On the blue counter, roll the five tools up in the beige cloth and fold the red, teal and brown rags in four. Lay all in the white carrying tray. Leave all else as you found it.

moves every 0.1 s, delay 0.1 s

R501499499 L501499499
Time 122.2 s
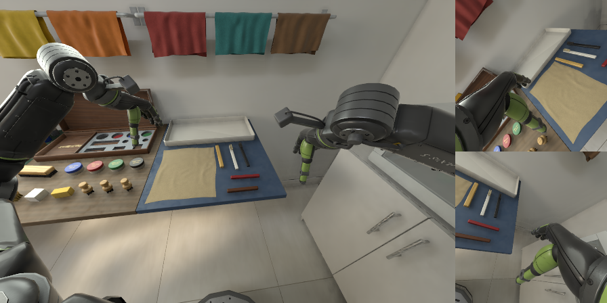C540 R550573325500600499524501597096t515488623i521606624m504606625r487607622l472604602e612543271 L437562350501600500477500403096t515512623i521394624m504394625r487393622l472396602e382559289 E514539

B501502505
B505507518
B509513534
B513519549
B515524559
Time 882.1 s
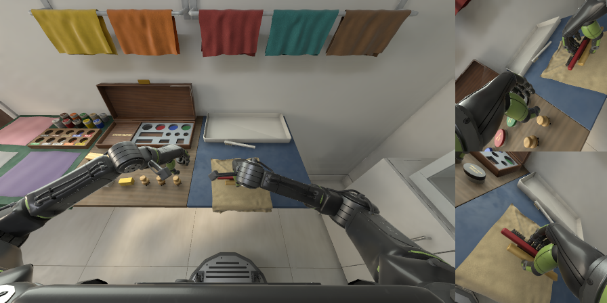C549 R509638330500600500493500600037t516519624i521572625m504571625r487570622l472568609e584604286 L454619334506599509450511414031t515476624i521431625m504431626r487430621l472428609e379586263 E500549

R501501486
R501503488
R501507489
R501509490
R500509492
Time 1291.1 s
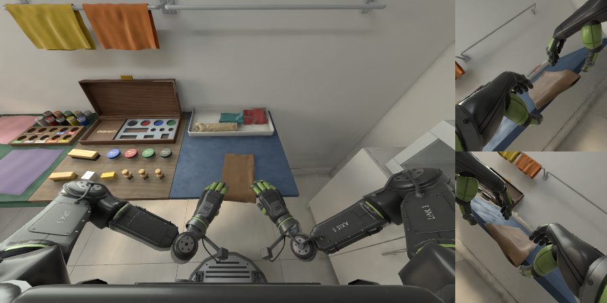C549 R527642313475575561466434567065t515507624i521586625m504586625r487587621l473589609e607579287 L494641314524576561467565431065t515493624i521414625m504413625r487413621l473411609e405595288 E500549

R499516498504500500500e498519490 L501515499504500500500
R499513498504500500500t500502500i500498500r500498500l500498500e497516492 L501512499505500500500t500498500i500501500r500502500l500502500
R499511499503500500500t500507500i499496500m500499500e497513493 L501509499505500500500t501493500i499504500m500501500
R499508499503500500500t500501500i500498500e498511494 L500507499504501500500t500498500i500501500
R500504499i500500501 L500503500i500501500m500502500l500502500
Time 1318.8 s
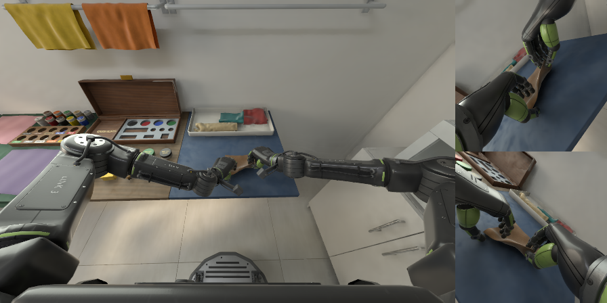C549 R527636348478596518460474588002t516541622i521559625m504558624r487555621l472556609e611567287 L503641342517595526464530412034t515477624i521429625m504429625r488428621l473427609e416570306 E500549

L500500503t501493499i500503500m500502500
L500500504t501489498i500505499m500503499r500505500l500504500
L500500504t501487497i500507499m500505499r500503500l500502500
L500500503t500493498i500504499r500503500l500502500
L500499502t500493498i500505499m500504500r500503500l500503500
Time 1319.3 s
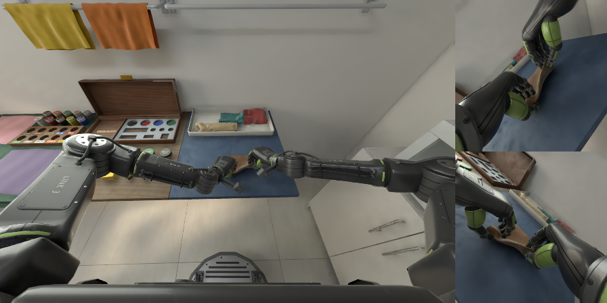C549 R527636348477596518460474588002t516541622i521559625m504558624r487555621l472556609e611567286 L503641344517595526464530412016t516465622i521435624m504434624r488435621l472433609e417570306 E500549

L499499501t500495499i500504499m500503500r500503500l500503500
L499499501
Li500503500m500502500r500502500l500502500
Lt499501501i500501500r500502500l500503500
Lt499504502i500499501r500502500
Lt499504502r500502500l500502500
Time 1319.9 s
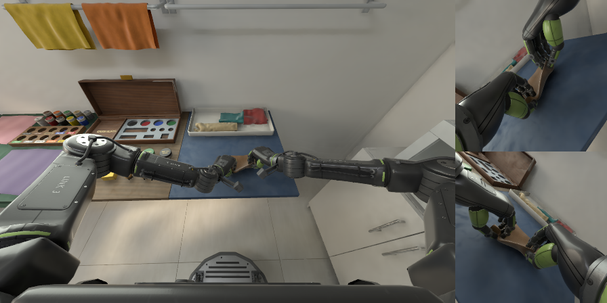C549 R527636348477596518460474588002t516541622i521559625m504558624r487555621l472556609e611567287 L503641345517595526464530412008t516461622i521439624m504438624r488440621l472438609e417570306 E500549

Lt499504502r500502500l500502500
hold
Lr500502500
Lt500501500m500501501l500501500
hold
L500499500501500500500t500502500m500500501r500498500l500498500
L500499500502500500500i500500501r500495500l500495500
L500499500503500500500i500501501
L500499501503501500500i500499500m500501499r500502500l500502500
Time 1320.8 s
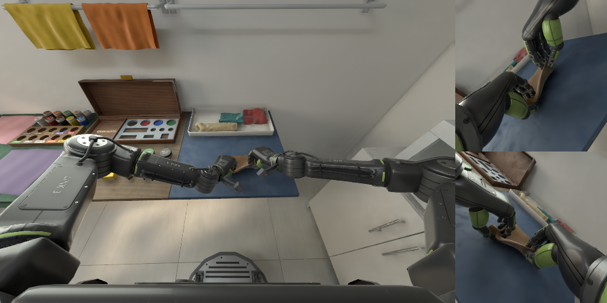C549 R527636348477596518460474588002t516541622i521559625m504558624r487555621l472556609e611567287 L503641346517595527464532412014t515467624i521438625m504439626r488441621l473438609e417570306 E500549

L500500501502501500500t500494499i500502499m500503499r500505500l500505500
L500500501502501500500t501488497i500505498m500504499
L500499501502501500500t501486496i500506498m500504499e502499501
L500499501l500501500e502498501
L500499501501501500500i499504499m500503499r500501500l500501500e502498501
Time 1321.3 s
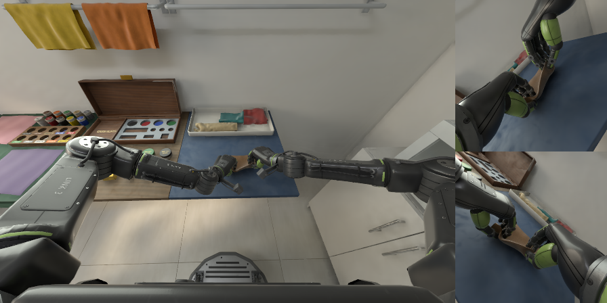C549 R527636348477596518460474588002t516541622i521559625m504558624r487555621l472556609e611567287 L503641347517594531463535414002t516459622i521441624m504442625r488444621l473441609e417571306 E500549

L500498500e501500500
L500498500501501500500l500501500
L499499500501500500500t501494498i500504499r500501500
L499499500t501493498l500501500
hold
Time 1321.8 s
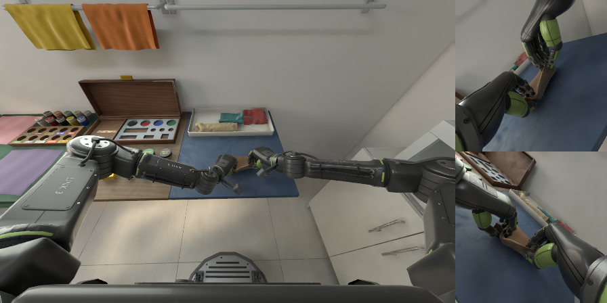C549 R527636348477596518460474588002t516541622i521559625m504558624r487555621l472556609e611568287 L504642347518593532462536415001t516458622i520442624m504442625r488445621l473443609e417571306 E500549

Lm500503499
Li500505499m500504499r500501500l500501500
hold
hold
Lt501492497i500505498m501504499r500501500l500501500
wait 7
R499498500501500499500 L499496499500501500500
R499497500 L499492500499501500500
R498496500502500498500 L498490501498501500500
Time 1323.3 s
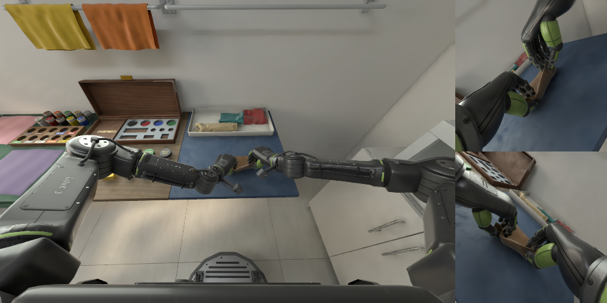C549 R527636348478596519460473588002t516541622i521559625m504558624r487555621l472556609e611568287 L504641347518593532461536415001t516458623i521442624m504443625r488447621l473445609e417571306 E500549

R499497500502500497500 L498489501498502501500
R499497500502500497500 L499488502498502501500
R498496500502500498500 L499488502
R498495501502500499500 L498487502499501500500e499487502
R498494502502500499500 L497486503e499485502
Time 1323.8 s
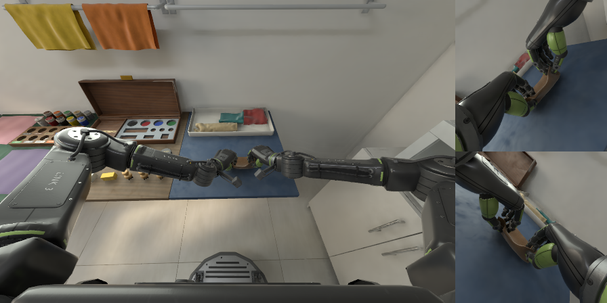C549 R526634349482596522459472587002t516541622i521559625m504558624r487555621l472556609e610567287 L503635349517594528459533415001t516458623i521442624m504443625r488447621l473445609e416565306 E500549

R497492504503500499500 L495485505
R495488507503499500500 L493484508
R492485510503500500500 L491482512501500500500
R489481513503500500500e491491511 L489480515502500500500
R488479515503500500500e490489512 L487481515502500500500
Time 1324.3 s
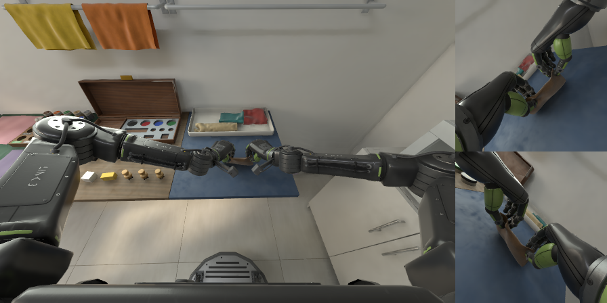C549 R524628353482595527458468585002t516541622i521559625m504558624r487555621l472556609e609566289 L500626353518594529458533415001t516458623i521442624m504443625r488447621l473445609e413558306 E500549

R487479515503500500500e489490512 L487480516502500500500
R487479515503500500500e488490512 L487479515502500500500
R487478515503500500500 L487478515502500500500
R487477515503500500500 L486478515502500500500
R486476515503500500500 L485476516502500500500
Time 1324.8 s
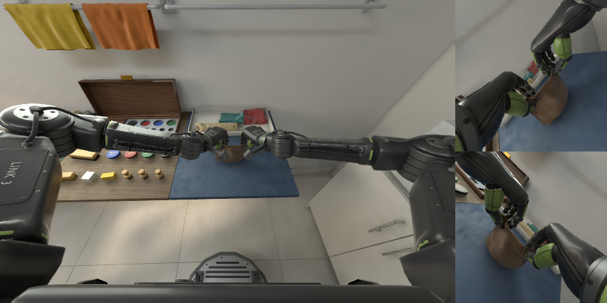C549 R517617363482593532458464583002t516542622i521559625m504558624r487555621l472556609e603560295 L493616362518593532458536417001t516458623i521442624m504443625r488447621l473445609e408550304 E500549

R485475516 L485476516502500500500e494481495
R485476516502500500500 L485476517503500500500
R486478514502500500500 L486478515
R487480512502500500500 L488481513502500500500
R489482511502500500500 L490483511
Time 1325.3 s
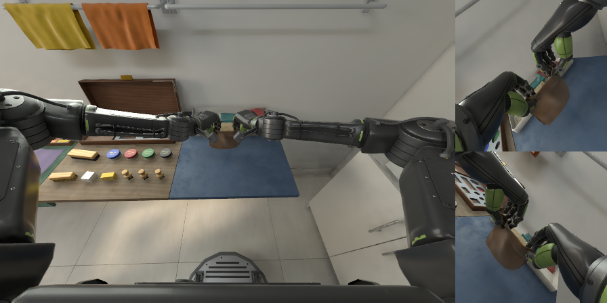C549 R509605372482592535458461582002t516542622i521559625m504558624r487555621l472556609e596554301 L485604371518592535458540418001t516458623i521442624m504443625r488447621l473445609e404541301 E500549

R493486508e490490506 L492486508e500496499
R496492504501500500500 L496492504501500500500e500495499
L499496501
hold
hold
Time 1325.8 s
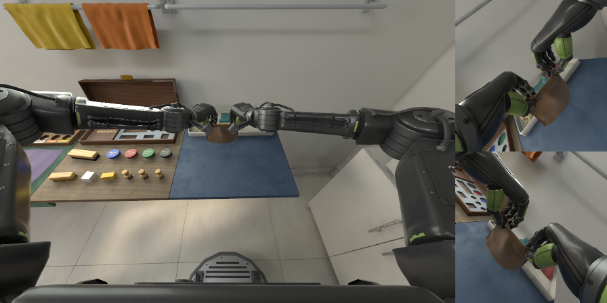C549 R507601375483591537458459581002t516542622i521559625m504558624r487555621l472556609e592550303 L483599375518591537458541419001t516458623i521442624m504443625r488447621l473445609e403537300 E500549

hold
hold
R501499499
hold
hold
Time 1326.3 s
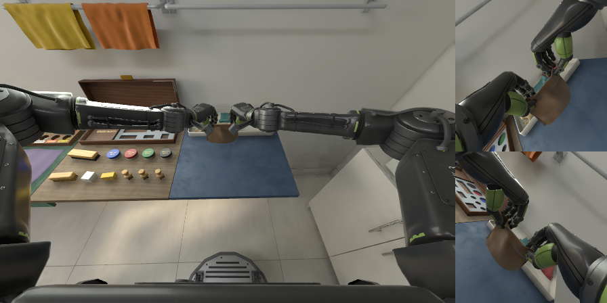C549 R507601375482591537458459581002t516542622i521559625m504558624r487555621l472556609e592550303 L483599375518591537458541419001t516458623i521442624m504443625r488447621l473445609e403537300 E500549

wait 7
B505502500
B513505500
B522509501
B531512501
B538515501
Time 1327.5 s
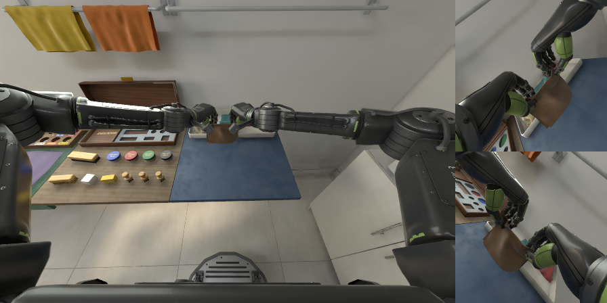C549 R507600376482591537458459581002t516542622i521559625m504558624r487555621l472556609e591551305 L483599376517591537458541419001t516458623i521442624m504443625r488447621l473445609e403537302 E500549

B544517502
B548519502
B551520502
B551520501
B551520501
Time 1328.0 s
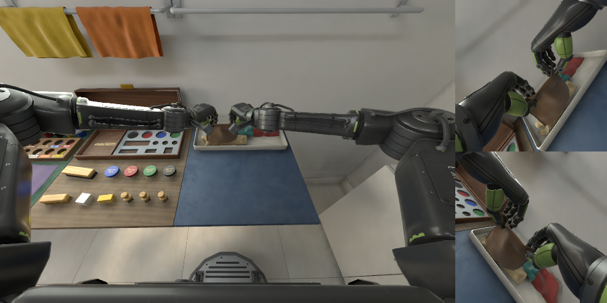C549 R507601375482591537458459581002t516542622i521559625m504558624r487555621l472556609e592550303 L483599375518591537458541419001t516458623i521442624m504443625r488447621l473445609e404537300 E500549

B549520502
B545518502
B539515501
B532512501
B524509501
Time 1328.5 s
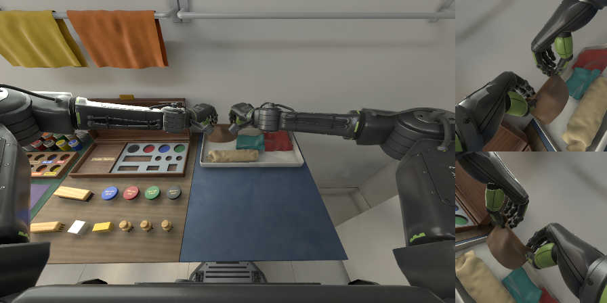C549 R507601374483591537458459581002t516542622i521559625m504558624r487555621l472556609e593550302 L483599374518591537459541419001t516458623i521442624m504443625r488447621l473445609e404537298 E500549

B515506500
hold
hold
hold
hold
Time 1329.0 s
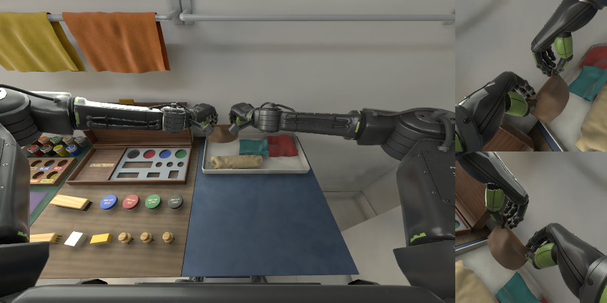C549 R507601374483591537458459581002t516542622i521559625m504558624r487555621l472556609e593550302 L483599374518591537458541419001t516458623i521442624m504443625r488447621l473445609e403537299 E500549

hold
hold
hold
hold
hold
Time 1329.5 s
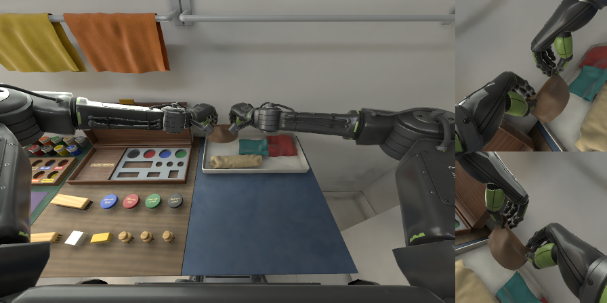C549 R507601375483591537458459581002t516542622i521559625m504558624r487555621l472556609e592550303 L483599375518591537458541419001t516458623i521442624m504443625r488447621l473445609e404537299 E500549

hold
hold
hold
hold
hold
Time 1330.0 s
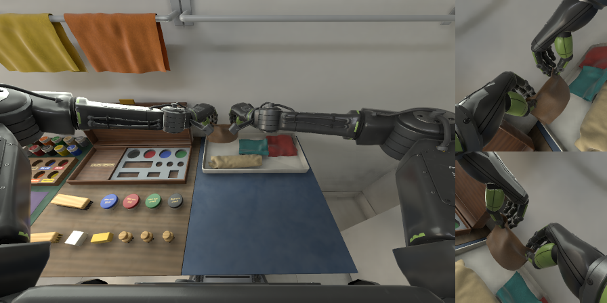C549 R507601375482591537458459581002t516542622i521559625m504558624r487555621l472556609e592550303 L483599375518591537458541419001t516458623i521442624m504443625r488447621l473445609e403537300 E500549

hold
hold
hold
hold
hold
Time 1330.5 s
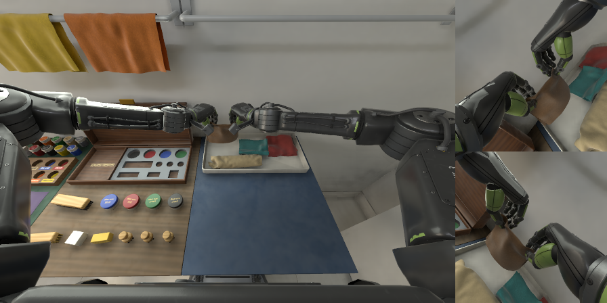C549 R507601375482591537458459581002t516542622i521559625m504558624r487555621l472556609e592550303 L483599375518591537458541419001t516458623i521442624m504443625r488447621l473445609e403537300 E500549

hold
hold
hold
hold
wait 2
R500499506501500500500 L500500506501500500500
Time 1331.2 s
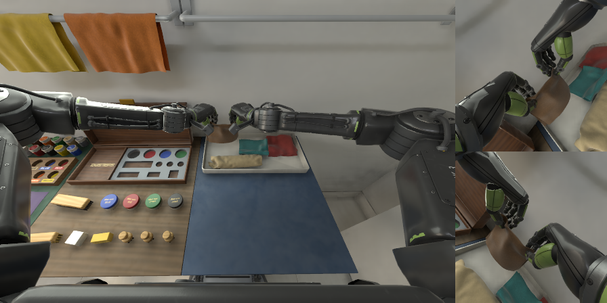C549 R507601375482591537458459581002t516542622i521559625m504558624r487555621l472556609e592550303 L483599375518591537458541419001t516458623i521442624m504443625r488447621l473445609e403537300 E500549

R501500514502501500500 L500500514502501500500
R501501519502501500500 L501501520502501500500
R501501520502501500500 L501501522502501500500
R501500519503501500500 L501501519503500500500
R501501517503501500500 L500501517503500500500
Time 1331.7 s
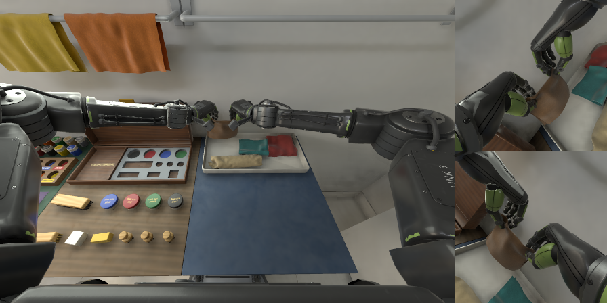C549 R507602383483590539459457580002t516542622i521559625m504558624r487555621l472556609e589552305 L483600383518590539457543420001t516458623i521442624m504443625r488447621l473445609e407539302 E500549

R500503515503501500500 L500503515503500500500
R500505513503500500500 L500506514503500500500
R501508512503500500500 L500509512503500500500
R500511511503500500500 L501511510503500500500
R500512509503500500500e491512503 L500512508503500500500
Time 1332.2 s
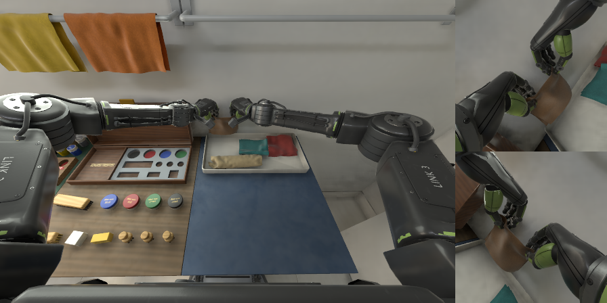C549 R507604392483588544459453579002t516542622i521559625m504558624r487555621l472556609e585556306 L483603392518588543457547423001t516458623i521442624m504443625r488447621l473445609e410545305 E500549

R501513506e494511501 L500512505
R500513503e495513500 L500513502
R500513500501500500500e496511500 L501513501
R500513500 L500513500
R501514499 L500514498
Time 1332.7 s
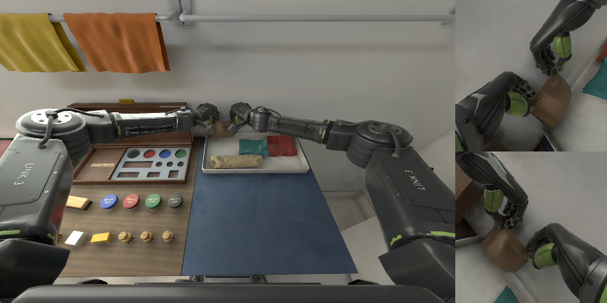C549 R507612395483587546459451577002t516542622i521559625m504558624r487555621l472556609e582562307 L483610395518587546457549424001t516458623i521442624m504443625r488447621l473445609e412554305 E500549

R500513497 L500513496e502511500
R500512493 L500513493
R500512490 L500512490
R501512488 L499511488
R500510488 L500510488
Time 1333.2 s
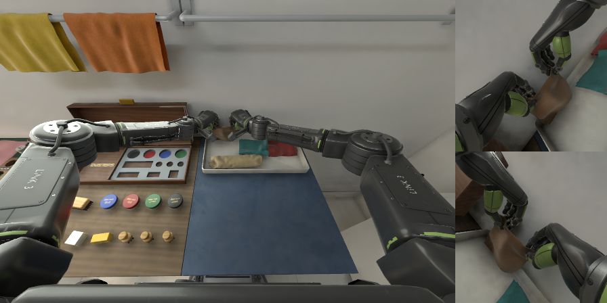C549 R507620393484587547459451577002t516542622i521559625m504558624r487555621l472556609e582568306 L483618393518587546457549424001t516458623i521442624m504443625r488447621l473445609e411560305 E500549

R500510489 L500510489
R500510489499500501500 L500510488
R500509489 L500509488499500500500
R500509488499500500500 L500508488
R500508488 L500508488499500500500
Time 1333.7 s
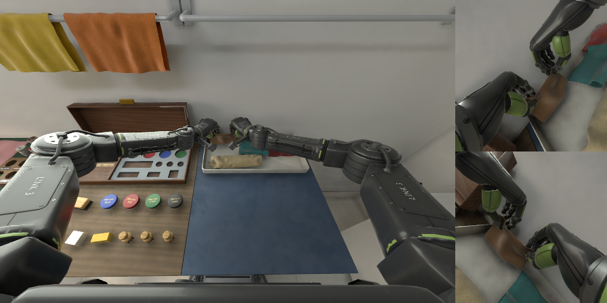C549 R507626387483587546460451577002t516542622i521559625m504558624r487555621l472556609e585574303 L483624387518587545457548424001t516458623i521442624m504443625r488447621l473445609e408566302 E500549

R500509488 L500509488
R500509487 L500509488
R500509487 L500509487
R500508488e501505497 L500507488e498506498
R500508490 L500507489e499505498
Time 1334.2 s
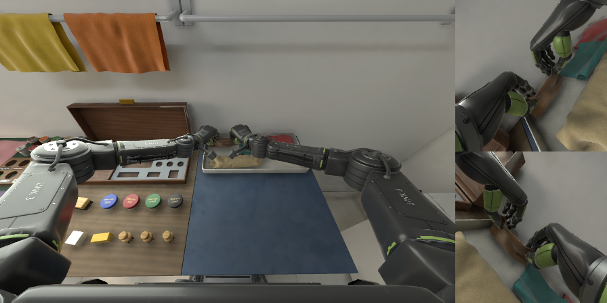C549 R507631381483587545460452578002t516542622i521559625m504558624r487555621l472556609e587579301 L483630381518588545457548423001t516458623i521442624m504443625r488447621l473445609e406570300 E500549

R500505492 L500505491e499504498
R500503495 L500503495
L500500498
hold
hold
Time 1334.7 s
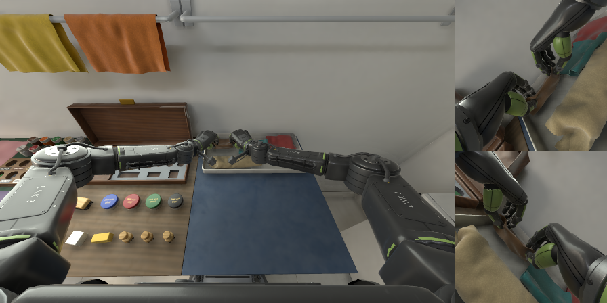C549 R507635378483588545460452578002t516542622i521559625m504558624r487555621l472556609e588581299 L483633378518588544457548423001t516458623i521442624m504443625r488447621l473445609e405572299 E500549

R500500496 L500501496
R500503493 L500503493501500500500
R500504491501500500500 L500504491
R500504492502500500500 L500503492502500500500
R501504493 L500504493
R500504493501500500500 L500503493501500500500
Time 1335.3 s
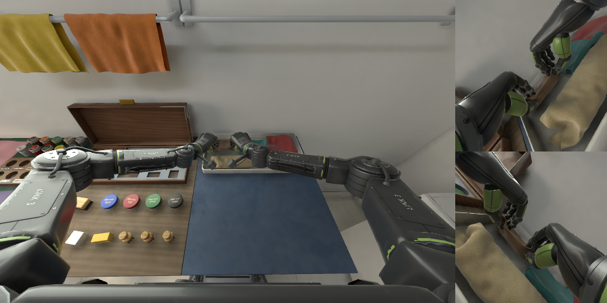C549 R507636375483587547460451577002t516542622i521559625m504558624r487555621l472556609e588583298 L483635375518587546457549424001t516458623i521442624m504443625r488447621l473445609e404575297 E500549

R500502494 L500502494501500500500
R500502495501500500500 L500502495
hold
hold
L500499499
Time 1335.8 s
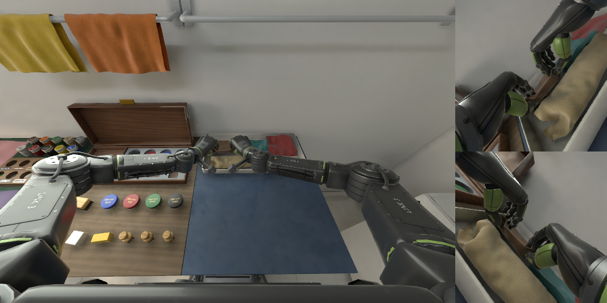C549 R507638373483586548459450576002t516542622i521559625m504558624r487555621l472556609e589586296 L483637373518586547457550425001t516458623i521442624m504443625r488447621l473445609e403577296 E500549

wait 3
R500498500 L501498500m500504498
R499497500t500503499i500495498m500499500r500501500l500502500 L501497500t500495498i499503499m500502498r500498500l500498500
R499496500t499495502i500501500m500503501r500506500l500506500 L501496500t499505501i500498501m500497500r500493500l500494500
R499496500t499489502i500504500m500505501r500509500l500507500 L501496500t499511502i500495501m500494500r500491500l500492500
R499496500t499487502i500507501m500507501r500509500l500508500 L502496501t499513502i500493501m500493501r500491500
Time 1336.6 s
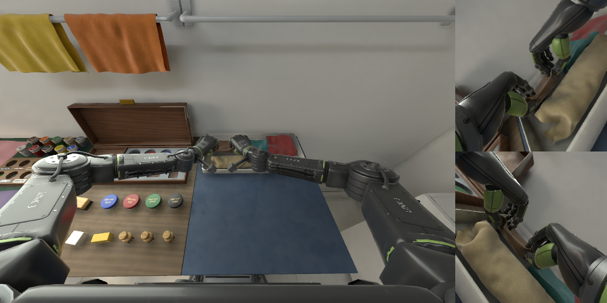C549 R507637374483586548460450576006t515539623i521559625m504560625r487558621l472560609e589585297 L483636373518586547457550424004t516461623i521441625m504441625r488443621l473441609e403577296 E500549

Rt500490501i500507500m500506500r500507500l500507500 L502496500t500510501i500493500m500493500r500492500l500493500
R500497499t500494500i500505500m500505500r500505500l500506500 Lt500506500l500493500
R500496498t500496500i500503500r500504500l500504500 L500496498t500504500i500496500m500496500r500496500l500493500
R501495498t500496500i500504500m500504500r500504500l500504500 L499495497t500504500i500496500m500496500r500496500l500495500
R501494496 L499494496
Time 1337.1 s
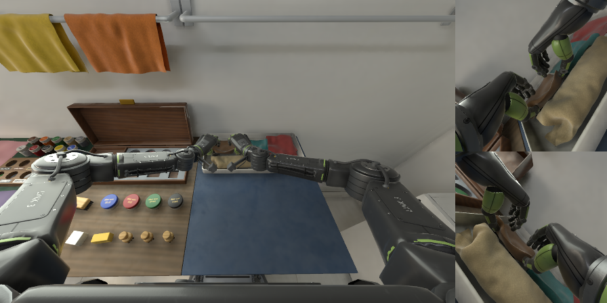C549 R506636373483586548459450576027t515526624i521568625m504568625r487569621l473570609e589584297 L483634374518586547457550425027t515474624i521432625m504432625r488432621l473430609e403576297 E500549

R502493495t500497500i500503500m500503500r500503500l500503500 L499493495t500503500i500497500m500497500r500497500l499497500
R502492494 L498491495
R502490494t500498500i500502500m500502500r500502500l500502500 L497490494t500503500i500498500m500498500r500498500l500497500
R503487493l500502500 L497487493t500502500r500498500
R506484491499500500500t500498500i500502500m500502500r500501500l500502500 L497484492499500500500t500502500i500498500m500498500r500498500e493486500
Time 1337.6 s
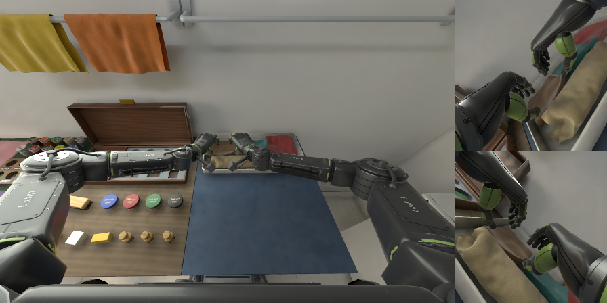C549 R507632371483586548460450576035t515522624i521572625m504572625r487573621l473574609e591583297 L482630371518586547457550424035t515478624i521428625m504428625r488428621l473425610e401574296 E500549

R508481490498500500500r500501500e511482501 L497481490498500500500e493481501
R509478489497500500500t500498500r500502500l500502500 L497478489497500500500t500502500r500499500l500499500e492478500
R509476489496500500500i500501500r500501500l500501500 L497476490496500500500i500499500m500499500r500499500
R508478489496500500500m500501500r500501500l500501500 L497477490496500500500i500499500m500499500r500499500l500498500
R507480491496500500500 L497479492497500500500
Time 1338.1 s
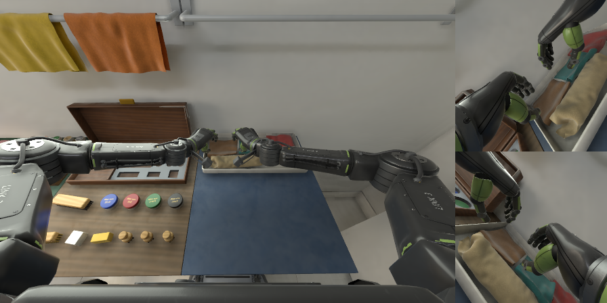C549 R511621366483588544460453579039t514520624i521574625m504574625r487574622l473576609e598574296 L481619366518589543457546422039t515480624i521426625m504426625r487426621l473424610e396563296 E500549

R506485492 L497484493497500500500
R504491495 L499491496
R501496498499500500500 L500496498
L500499499
hold
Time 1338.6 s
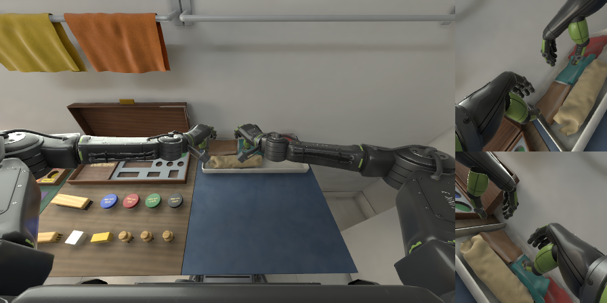C549 R514616363483590540460456581039t514520624i521574625m504574625r487575622l473577609e601568295 L480614364518590540457544421040t515480624i521426625m504426625r487426621l473423610e394558295 E500549

hold
hold
R503495495t501497500i500502500m500502500r500502500l500502500 L498495495t500502500i500498500m500498500r500498500l500498500
R507491491t501495500i500505500m500504500r500505500l500505500 L496492491t500505500i500495500m500495500r500495500l500496500
R510488488499500500500m500504500 L495489489499500500500i500496500m500496500
R510488486t500495500i500505500m500505500r500505500l500505500 L495488488t500505500i500495500m500495500r500495500l500496500
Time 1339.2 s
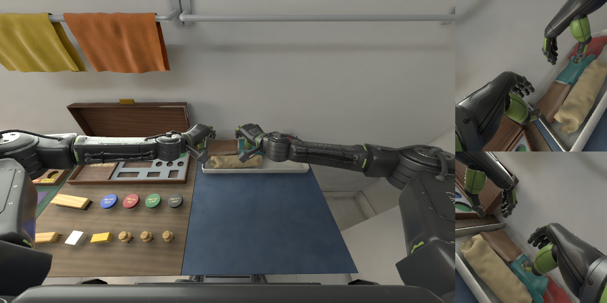C549 R515614362483590540460456581044t515517624i521576625m504576625r487577622l473579609e603567294 L479613362518590540458544421044t515482624i521424625m504424625r487423621l473421610e393557293 E500549

R511487486499501500500t500496500 L495488487499500500500t500504500r500496500l500497500
R511487486t500495500i500505500m500505500r500505500l500504500 L494488486499499500500t500505500i500495500m500495500r500495500l500495500e493489494
R511487486499500500500t500496500l500504500 L493487486499499500500t500504500i500496500m500496500r500496500
R512487485499500500500t500495500i500505500m500505500r500505500l500504500 L493487486499500500500t500505500i500495500m500495500r500496500l500496500
R513488484499500500500t500496500i500504500m500504500r500504500l500503500e513490488 L493489485498500500500t501504500i500496500m500496500r500496500l500497499
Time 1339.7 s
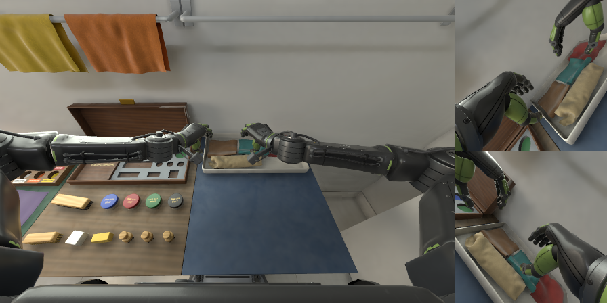C549 R521608355483591539461458582058t515511624i521583625m504583625r487584622l473586609e610563289 L476607355518591538458542420058t514489624i521417625m504417625r487416621l473414610e388552290 E500549

R513489484498501500500t500495500i500504500m500505500r500504500l500503499e513489488 L493490485t501505500i500495500m500496500r500495500l500496499
R513490485t500495500i500504500m500504500r500504500l500503499e513491487 L492490485499499500500t500505500i500496500m500496500r500496500l500497499
R514492484t500495500i500505500m500504500r500504500l500504499e513492485 L491491485499499500500t500505500i500495500m500495500r500495500l499494498
R515492483499501501500t500495500i500505500m500505500r500505500l499506498e513493483 L490492484499499499500t500505500i500496500m500495500r500496500l499495498
R516491482t500495500i500505500m500505500r500505500l499505498e514496480 L489492483499499499500t500505500i500495500m500495500r500495500l500495498
